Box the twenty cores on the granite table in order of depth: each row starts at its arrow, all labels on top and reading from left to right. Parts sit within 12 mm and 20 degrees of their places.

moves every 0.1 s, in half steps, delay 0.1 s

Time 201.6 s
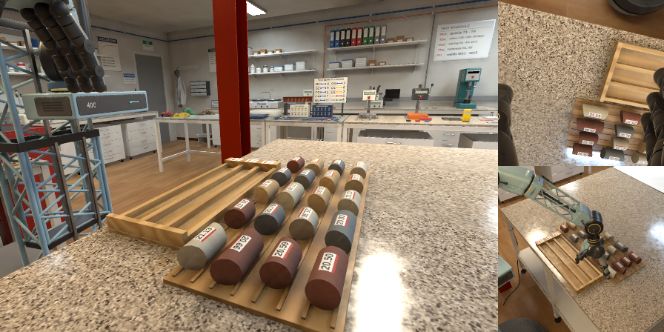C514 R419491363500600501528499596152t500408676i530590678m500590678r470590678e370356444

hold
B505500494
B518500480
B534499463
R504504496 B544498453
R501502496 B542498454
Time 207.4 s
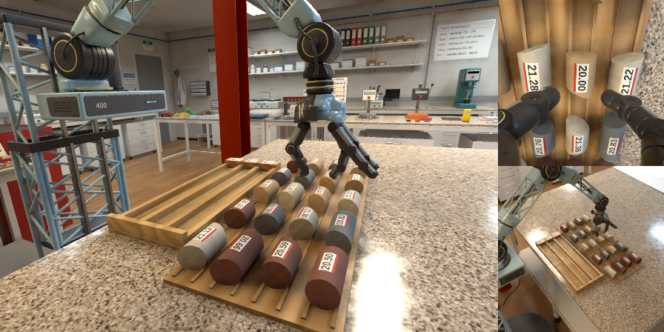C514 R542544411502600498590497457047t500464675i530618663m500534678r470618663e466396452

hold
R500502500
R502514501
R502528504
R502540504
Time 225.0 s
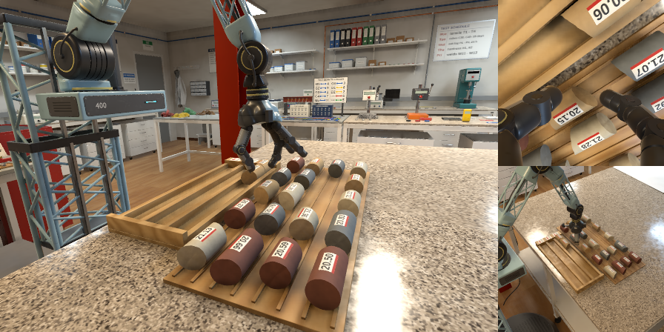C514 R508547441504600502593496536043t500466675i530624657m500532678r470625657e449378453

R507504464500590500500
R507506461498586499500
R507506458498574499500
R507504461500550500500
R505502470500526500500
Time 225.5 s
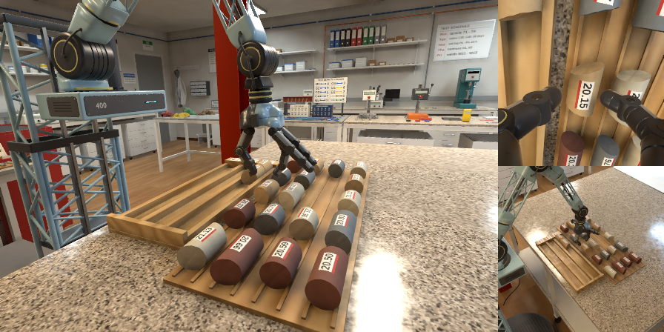C514 R510549431504600499593496463043t500466675i530624657m500532678r470625657e454380459

R501502483
R501502496
hold
hold
R498514499t500498500m500502500
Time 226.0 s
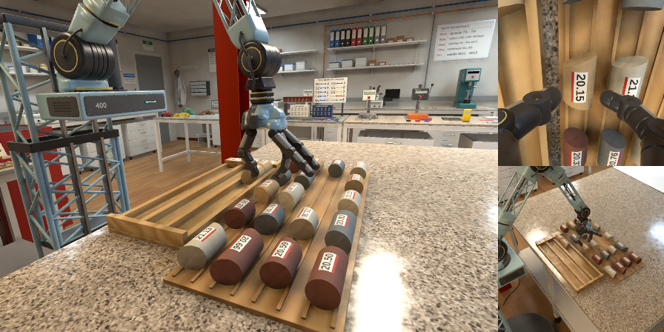C514 R511549428504600499590496457043t500466675i530624657m500532678r470625657e455382459

R497528500
R499540502
R499542502
R500534500
R500524500
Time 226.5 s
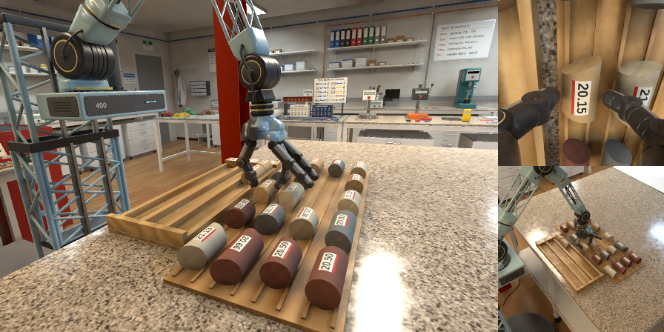C514 R510557428503600499590496457047t500464675i530624657m500534678r470625657e459386457

R500512500
hold
hold
Rm500500501
Rt500503501m500498501
Rt500506500m500494500
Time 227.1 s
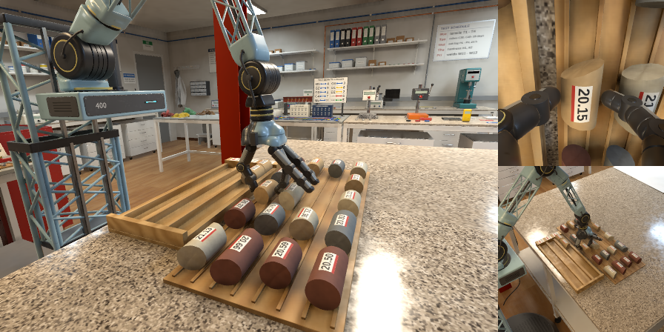C514 R510560428504600499590496457047t500464675i530624657m500534678r470625657e461388456

Rt500504500m500495500
Rt500501500m500499500
Rt500510498i500497503m500485496r500498501
Rt500520494i500493506m500470489r500495504
Rt500528490i500493506m500459482r500492506
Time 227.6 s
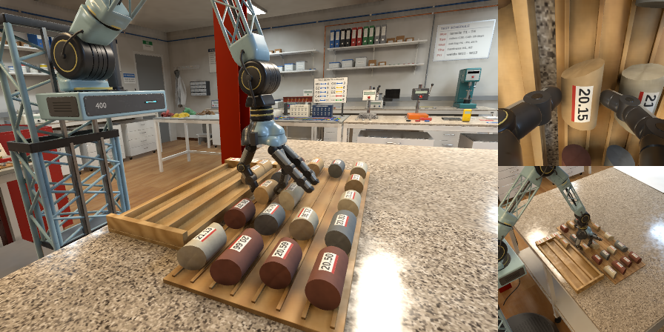C514 R510559428504600499590496457042t500466676i530624657m500531678r470624658e461388456

Ri500492506m500461483r500492506
R500496500t500528490i500492506m500460483r500492506
R500488500i500492506r500492505
R499470502i500492505r500492505
R497446503i500492505r500492505
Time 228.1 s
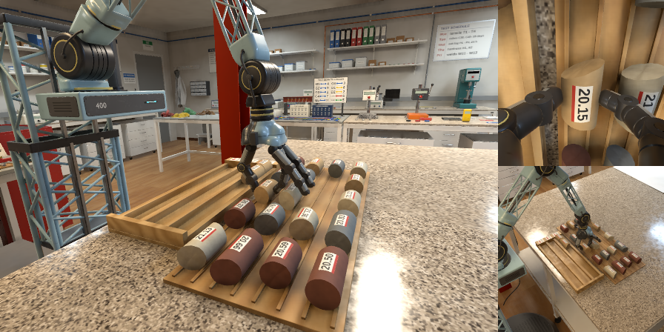C514 R511559428504600499590496457039t500468676i530613667m500530678r470613666e460388456

R483432517i500492505r500492505
R458432540i500492505r500492505e453440549
R437450562i500492504r500492504e455444553
R428476572i500495502r500492504e462456544
R435496563499500502500e474472530
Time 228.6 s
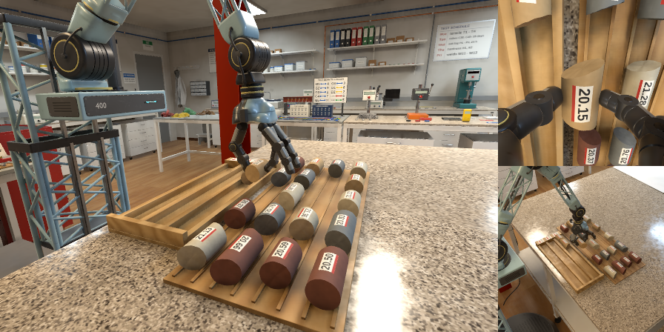C514 R503545435504600499590496457039t500468676i530601674m500530678r470601673e450376465

R451506545i500496502r500496502e486486520
R472504526e494494510
Re499498504
hold
hold
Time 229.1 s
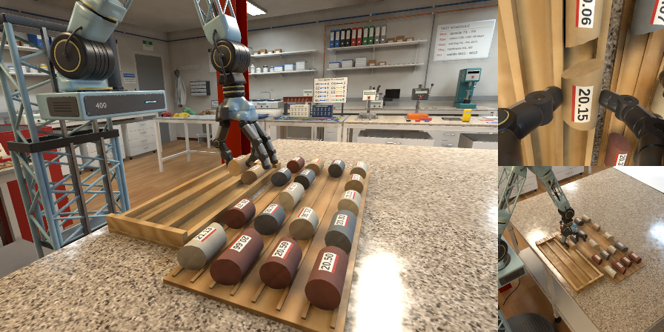C514 R492545446504600498590496457039t500468676i530595676m500530678r470595676e446371469

hold
R500512506
R504526511
R508540515
R508544515
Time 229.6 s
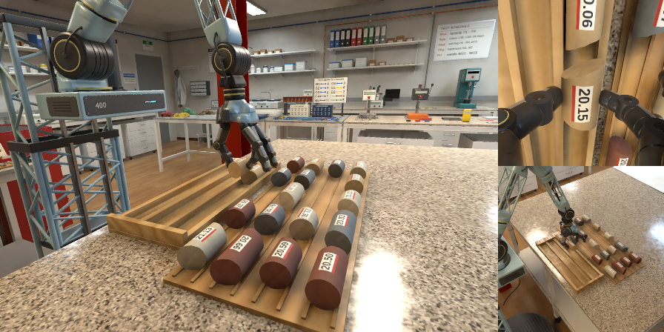C514 R493548446504600498590496457039t500468676i530594677m500530678r470595676e449373469

R505542515
R504534514
R502524510
R503516505
R502508501
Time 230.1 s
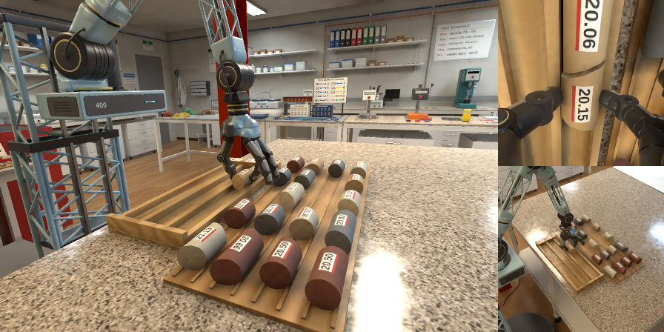C514 R494558450503600498590496457039t500468676i530594677m500530678r470595676e456380468

hold
hold
hold
R500502500t500514496m500479493
Rt500501500m500499500
Rt500499500m500501500
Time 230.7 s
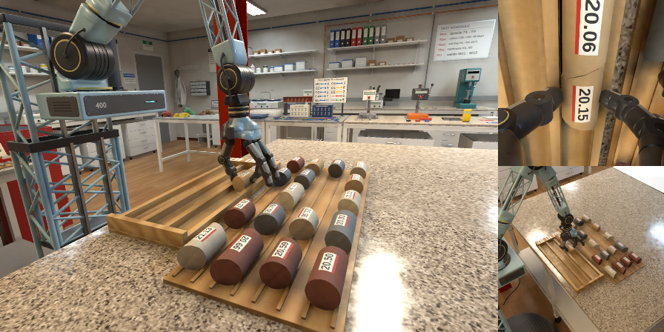C514 R495559450503600498590496457039t500468676i530594677m500530678r470595676e457381468

hold
R499492502t500498500
R499476502m500499499
R510452498
R532434493i500507496r500507497
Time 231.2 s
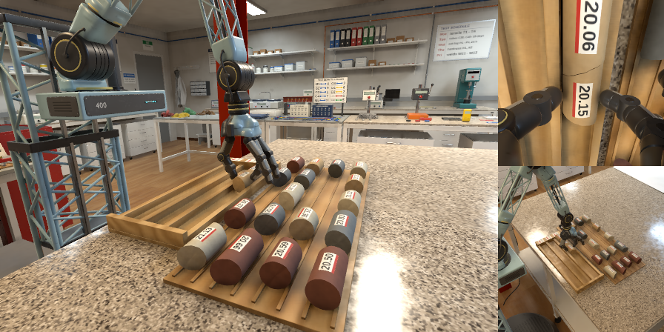C514 R495556450503600498590496457042t500466676i530594677m500532678r470595676e456380469

R563436488i500517491m500501500r500518490
R591460483i500517491r500520488
R608484479i500516490r500518488
R616500478502500501500i500513491r500513490
R616504478i500510492r500509493
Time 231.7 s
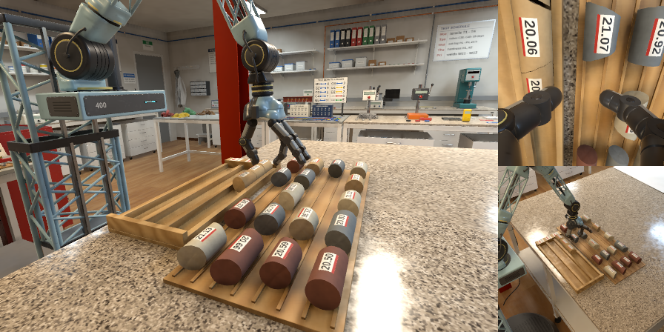C514 R515545447503600498590496457043t500466676i530613666m500532678r470616664e454378473

R615508477i500509492r500506495
R615508477500500500500r500504497
R615508477e552564500
R616508478
R615508480
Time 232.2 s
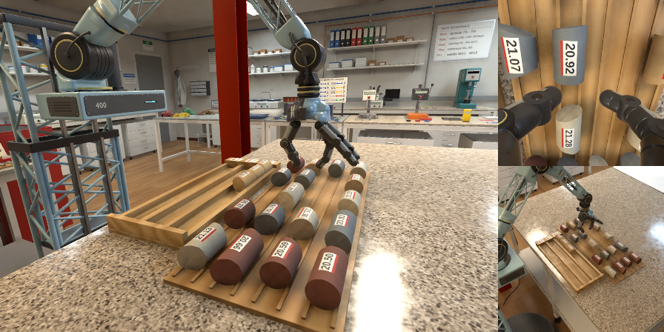C514 R544547441501600499590498457043t500466676i530624657m500532678r470625657e468392472

R612508480
R608508479
R589508482
R564506486
R538502493
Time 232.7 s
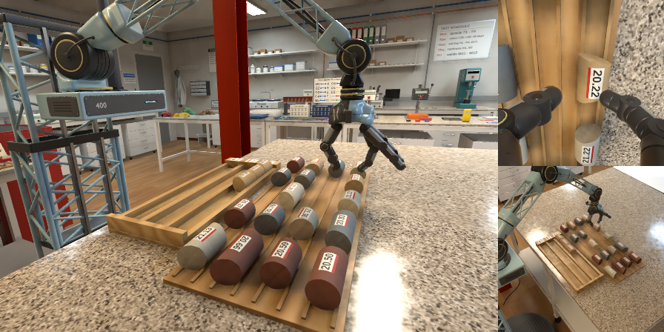C514 R571549437501600499590498457043t500466676i530624657m500532678r470625657e480412470

hold
hold
R498500499500500500500
hold
hold
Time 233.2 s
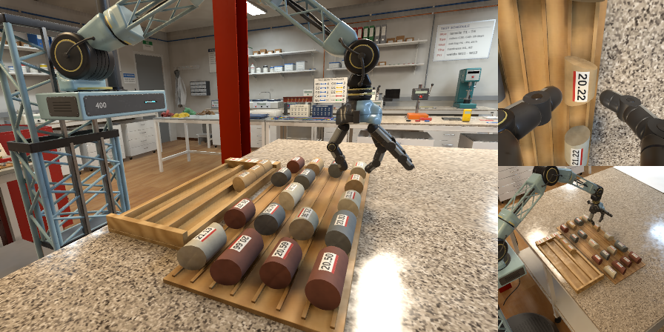C514 R574549436502600499590498457043t500466676i530624657m500532678r470625657e482416469

hold
R500514500t500498500m500502500
R501528498
R501542498
R501540498
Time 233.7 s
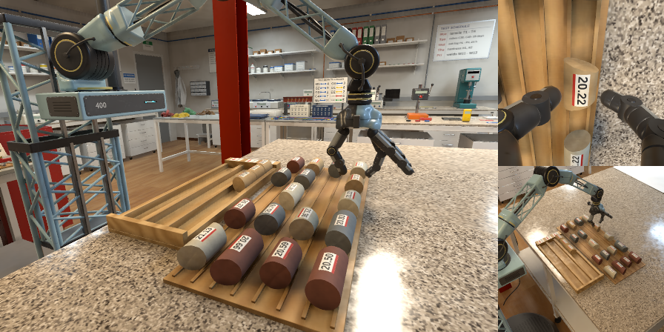C514 R574553436502600499590498457046t500464676i530624657m500534678r470625657e483418469

R499534502
R499524502
hold
R500504500
R500500500
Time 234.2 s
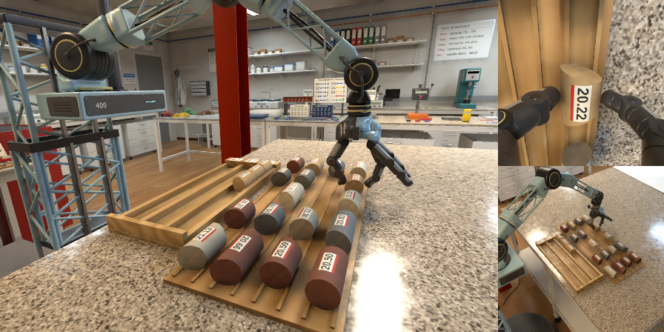C514 R574559436502600499590498457047t500464676i530624657m500534678r470625657e485423468

hold
Rt500501500m500499500
Rt500505500m500496500
Rt500504500m500492500
Rt500501500m500500501
Rt500506498i500498503m500490497r500497503
Rt500517495i500495504m500475491r500494505
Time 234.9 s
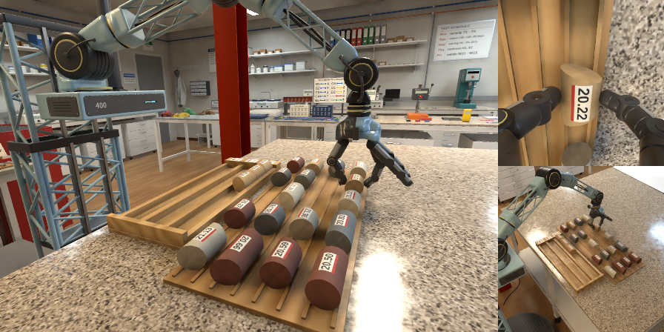C514 R574559436502600499590498457043t500465676i530624657m500531678r470625657e485422468

Rt500526490i500493506m500462483r500493506
Rt500526491i500492506m500464485r500492506
R500498500t500527490i500492506m500463484r500492506
R500492500t500527491i500492506r500492506
R500482500i500492505r500492505
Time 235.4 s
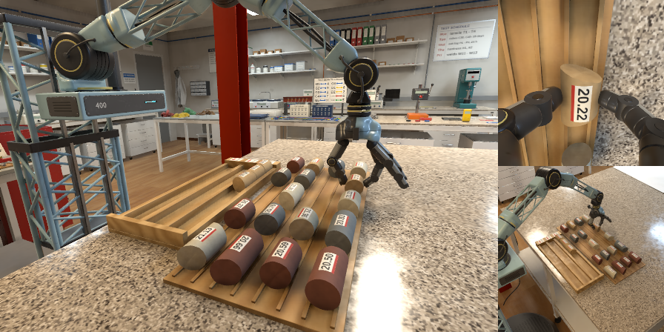C514 R574559436502600499590498457038t500467675i530616664m500529677r470615664e485423468

R498462499i500492505m500462484r500492505
R493444499t500526491i500492505r500492505
R469430497i500492505r500492505
R440430496i500492505r500492504
R415444495i500491504r500495503
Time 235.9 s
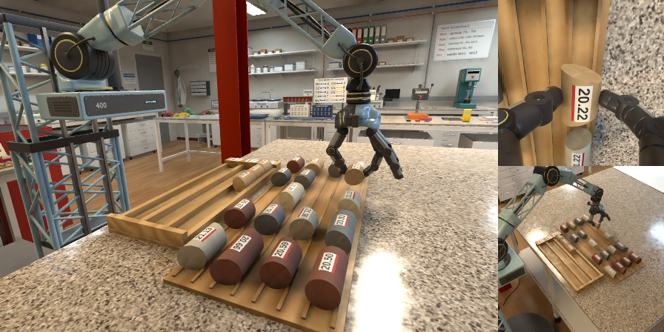C514 R572550436502600499590498457038t500468675i530604672m500529677r470604672e481414469

R399468495
R390490496r500497501
R390498496i500499501r500499500
R390502496
R389502494r500498501e459450496
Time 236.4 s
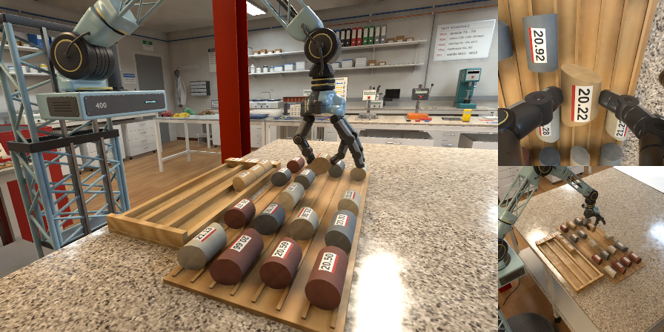C514 R547542434503600499590497457038t500468675i530595676m500529677r470597676e468394468

R389504495e459454496
R389502494
R390504496
R390502493
R389502494
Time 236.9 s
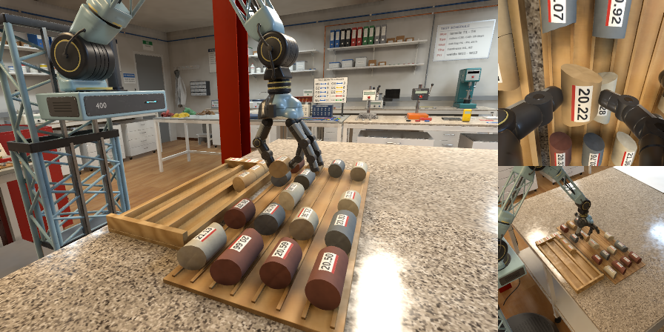C514 R519544433503600499590497457038t500468675i530595676m500529677r470595676e457381466

R390502496
R396504495
R406502496
R429502497
R452500498
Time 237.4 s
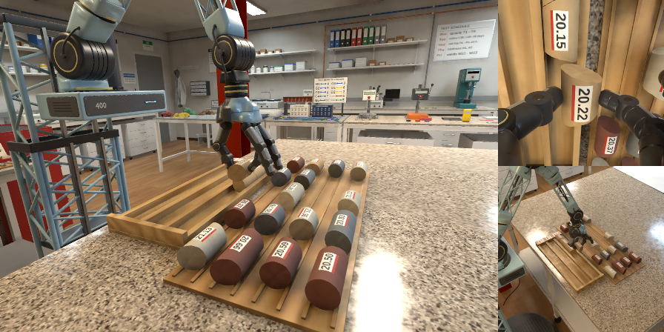C514 R492545431503600499590497457038t500468675i530595676m500529677r470595676e446373461

R476500498
hold
hold
hold
R503512505
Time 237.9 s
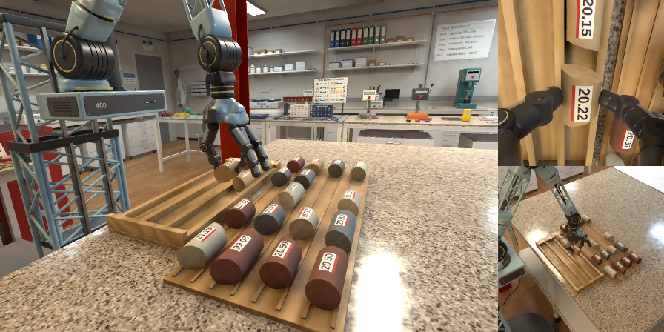C514 R485545431502600499590498457038t500468675i530595676m500529677r470595676e443371459

R504526511500500497500
R507540516
R507544516
R507540514498500499500
R505534512
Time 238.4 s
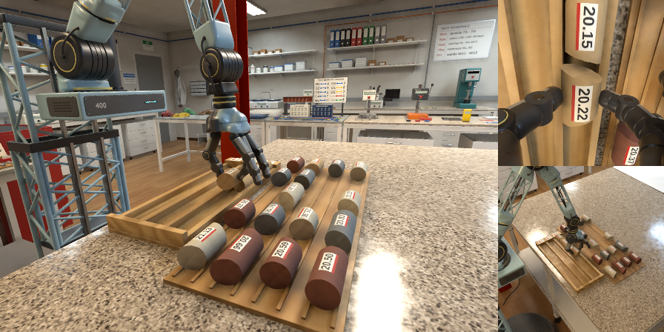C514 R487553434503600499590497457038t500468675i530595676m500529677r470595676e448376457

R502526510
R502518507
R502508504
hold
hold
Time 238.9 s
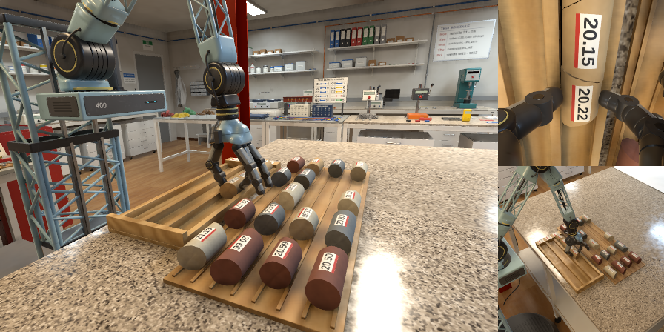C514 R488559436503600498590496457038t500468675i530595676m500529677r470595676e453381457

hold
R498500499t500520494m500470489
Rt500507498m500489497
R500498500t500499500m500500501
R500484500m500501500
R502466501
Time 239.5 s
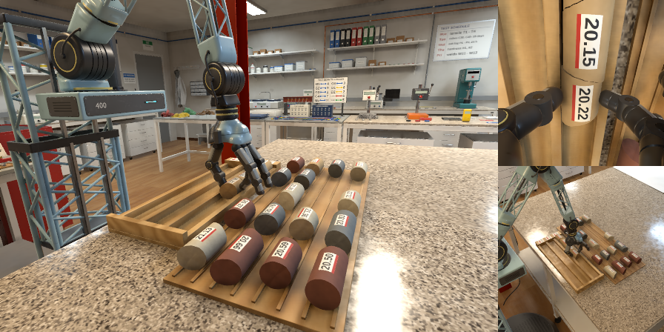C514 R488559436503600498590496457040t500467675i530595676m500531678r470595676e453381456

R513444509m500499499
R530434520i500511494m500501500r500511494
R557446538t500499500i500517491r500517491
R576468552t500499501i500523486r500519489
R590488558m500501501r500516489
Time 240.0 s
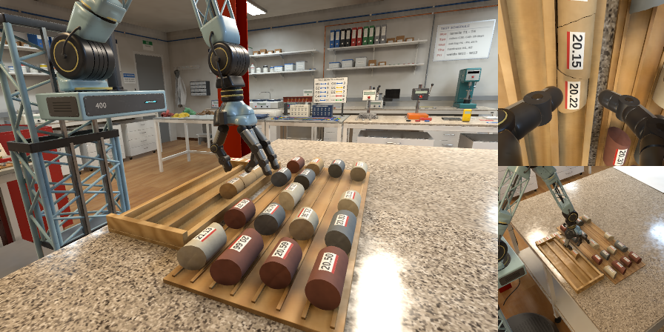C514 R493547440504600498590496457041t500467675i530603672m500531678r470604672e448373465

R593500561i500511492
R591504562i500507494m500501500r500509493
R591508562r500507494
R591508562i500505496
R590508561e538536551
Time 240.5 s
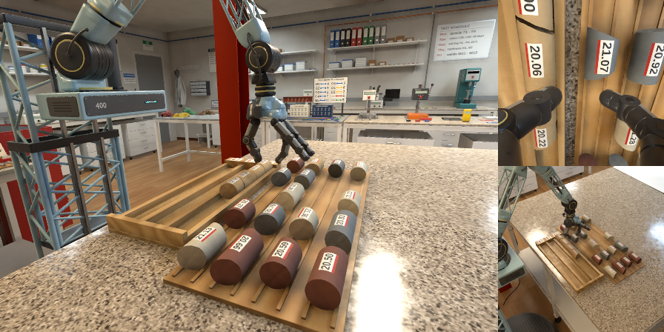C514 R516546456503600498590496457043t500466676i530621660m500532678r470622660e457379480

R590506561e537538550
R590506561e535540546
R591508562e536542541
R590508561e534544540
R586506560e533544536
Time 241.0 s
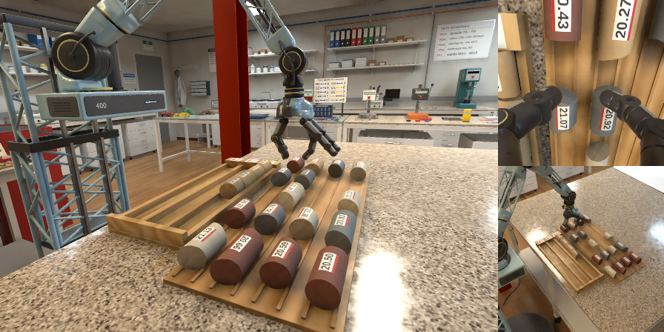C514 R539548472503600498590497457043t500466676i530624657m500532678r470624657e467390492

R576506552e528542532
R558504539
R539502525
R518500513
hold
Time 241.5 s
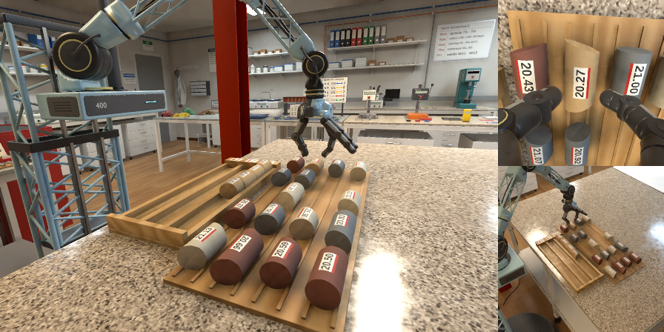C514 R557549484503600498590497457043t500466676i530625657m500532678r470624657e473399500

R500500500501500498500
hold
R500502500t500498500m500502500
R498514499
R497528500
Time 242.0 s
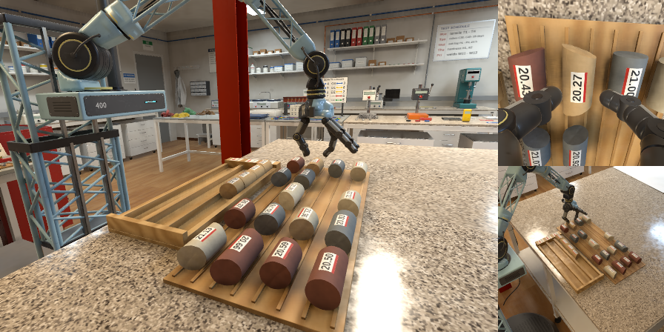C514 R557549484503600498590496457044t500466676i530625657m500533678r470624657e473400499

R497538500
R497540500
R498534499
R500524500
R500510500
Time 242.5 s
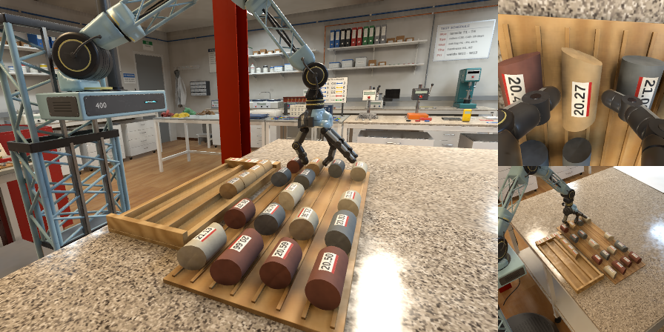C514 R557558484503600498590497457047t500464676i530625657m500534678r470624657e477405499

hold
hold
Rt500504500m500497500
Rt500505500m500493500
Rt500505500m500496500
R500500500t500501500m500500501
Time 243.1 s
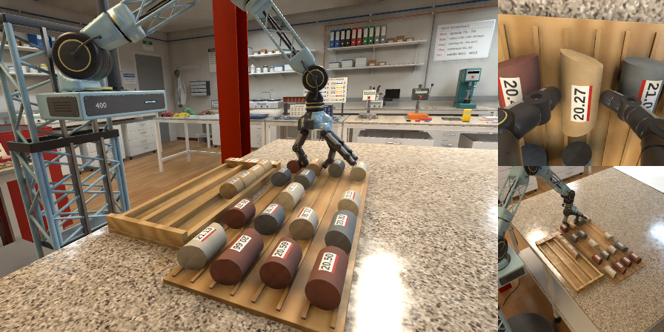C514 R557559484503600498590496457043t500465676i530625657m500532678r470624657e477405499

Rt500510497i500497502m500486496r500497502
Rt500520493i500494505m500471489r500494505
Rt500528489i500493506m500460482r500493506
Rt500527490i500492506m500462483r500492506
R500496500t500527490i500492506m500461483r500492506
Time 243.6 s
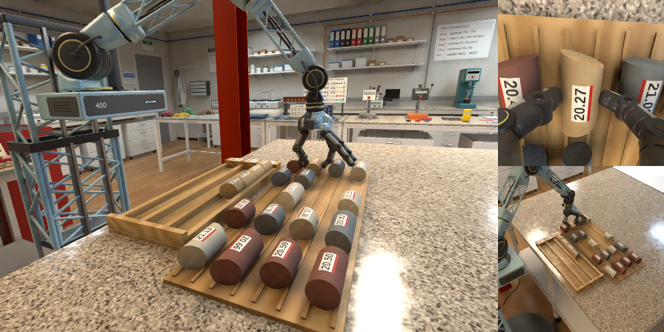C514 R557559484503600498590496457039t500468675i530620661m500530677r470620661e477406499

R500488500i500492506r500492506
R498470499i500492505r500492505
R497450497i500492505r500492505
R485434487500502500500i500492505r500492505
R465424470500506500500i500492505r500492505
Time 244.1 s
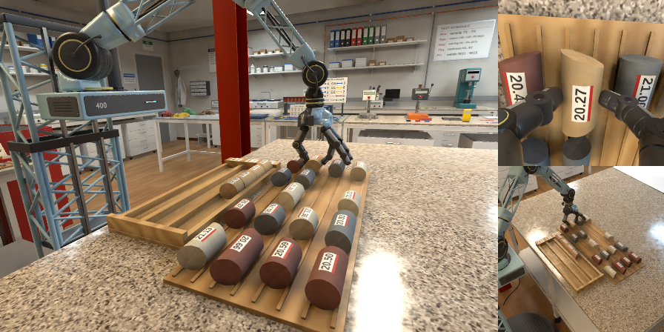C514 R557555484503600498590496457038t500468675i530607670m500530677r470607670e475402499

R444434449500518500500i500492504r500492504
R427456435500536500500
R424482432502554501500
R427494435502570501500i500496501r500497501
R430498440500578500500
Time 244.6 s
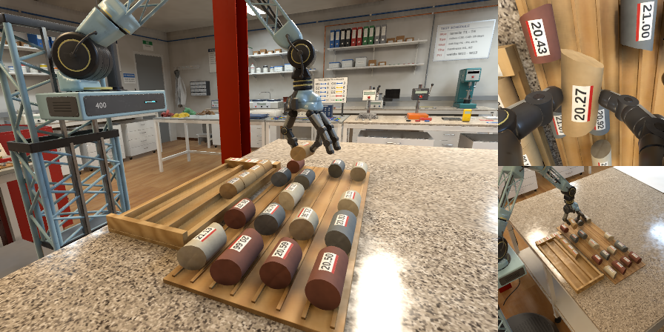C514 R543542472504600498577496437038t500468675i530598675m500530677r470597675e465388495

R435500444499584502500e490492523
R439500448499586502500e495498527
R444502449499588502500e498502524
R444500449500588500500e499502520
R444500452500588500500
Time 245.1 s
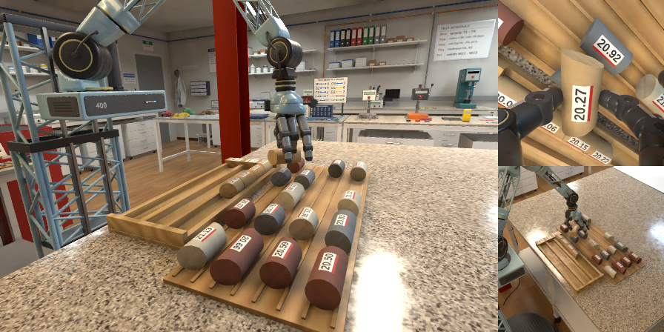C514 R527543457501600496514496401038t500468675i530594676m500530677r470595676e462385499

R447500454500588500500
R447502455499588502500
R448500453499588502500
R447500452499588502500
R447500452500588500500
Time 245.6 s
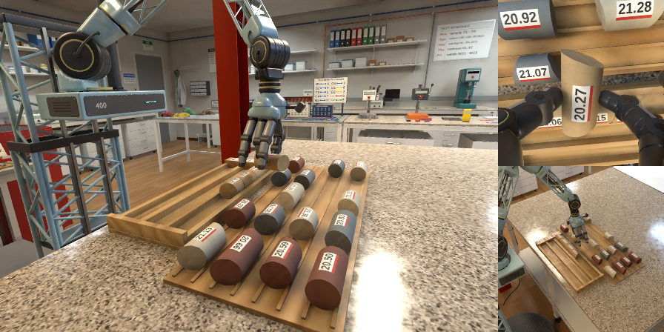C514 R513543445498600497439496421038t500468675i530594676m500530677r470595676e463387503

R444500449500588500500
R442500448500588500500
R438500447499586502500
R433502443499582502500e516518490
R429502439499576502500e516516482
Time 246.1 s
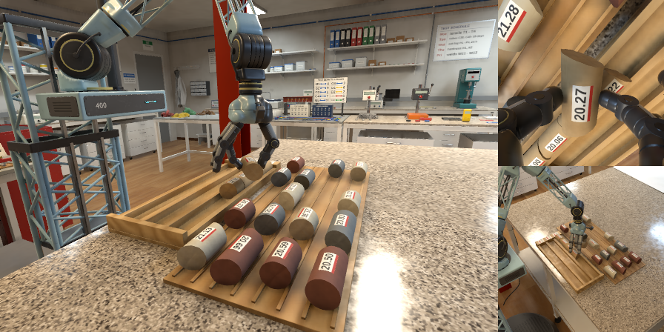C514 R499544432496600500401496488038t500468675i530594676m500530677r470595676e466390502

R427502435500566500500e513512469
R427500438500552500500
R435500444499534502500
R453500460499516502500
R473500477
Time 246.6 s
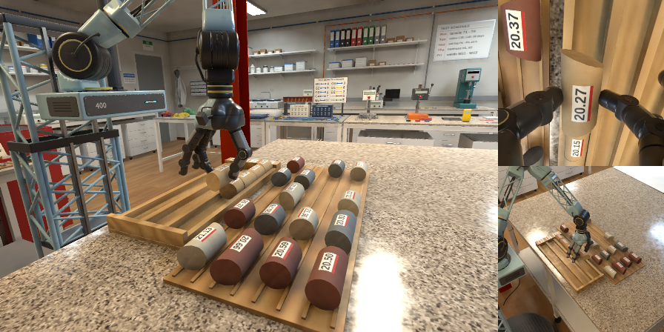C514 R481545417496600502409496541038t500468675i530594676m500530677r470595676e469392494

R488498490
hold
R500496500500500500500
hold
R502506501
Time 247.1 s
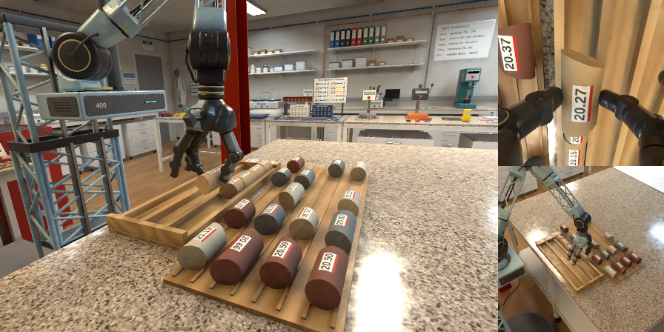C514 R478545414496600502410496543038t500468675i530594676m500530677r470595676e469392491

R505518504502500501500
R509532508
R509542511
R508544512
R505538512
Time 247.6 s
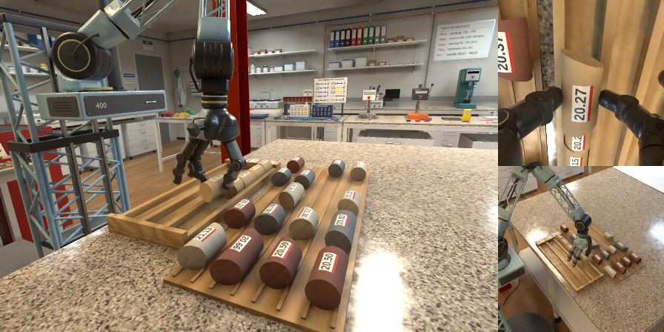C514 R479552415495600503410495543038t500468675i530594676m500530677r470595676e472396489

R505528510
R503520508500500500500
R502512504
hold
hold
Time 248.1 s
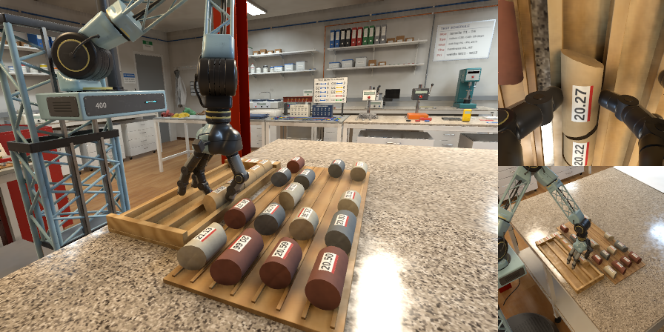C514 R480559417495600503410494543038t500468675i530594676m500530677r470595676e475401488

R500500500t500520494m500469489
Rt500507498m500489497
R500498500t500499500m500500501
R500484500m500500499
R501466498t500499500m500500499e490484518
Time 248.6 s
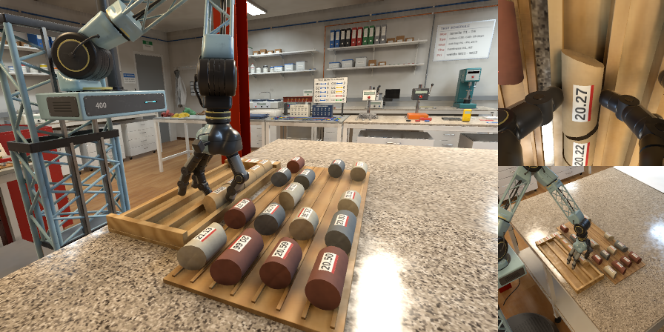C514 R480559417496600503410495543040t500467675i530594676m500531678r470595676e475401488

R506448490500490500500m500500499e483476517
R513442479500474500500i500511495r500511494
R518456470500448500500i500520489m500501501r500519489
R516478472502424501500t500499501i500518490m500501501r500520488
R515492476500410500500i500516490m500501501r500518488
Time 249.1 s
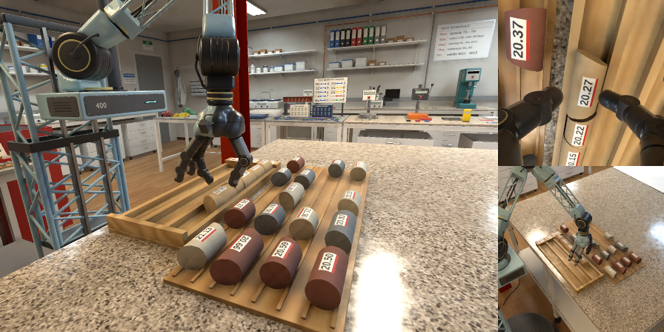C514 R483548414495600501403495525041t500467675i530603672m500531677r470604671e470394489

R514498480500406500500i500512492r500511492
R510498485500406500500t500499500i500510492r500508494
R510500485500408500500r500504496e480478459
R511500483500408500500i500503497e477478456
R510500485500408500500i500503497r500501499e475478452
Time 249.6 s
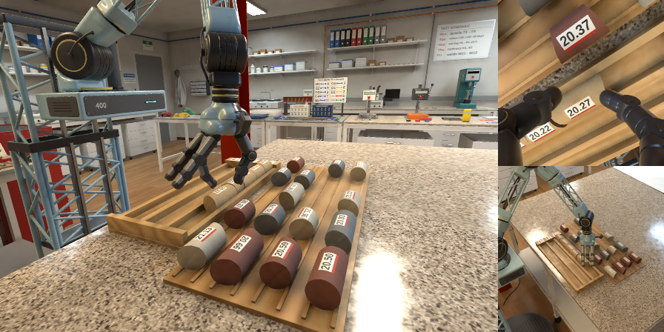C514 R486547409496600498416495446043t500465676i530621661m500532678r470624658e465388478

R510500485501408498500r500505496e472478447
R507500485501408498500r500505496e469478444
R507502485500408500500i500503497e468482441
R510502485500410500500e468484441
R509502484500410500500i500503497e470488440
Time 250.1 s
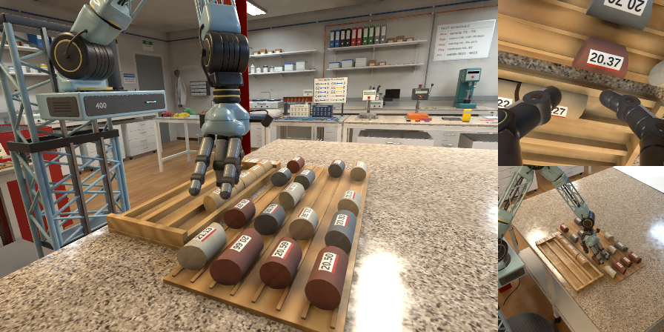C514 R488547405499600496484496401044t500465676i530619662m500532678r470625657e458383465

R509504484503408500500i500503497e470492437
R511502481503408500500i500503497e468494436
R513504479500410500500i500503497e470498437
R513504479500414500500e473500440
R514506478500420500500i500505496
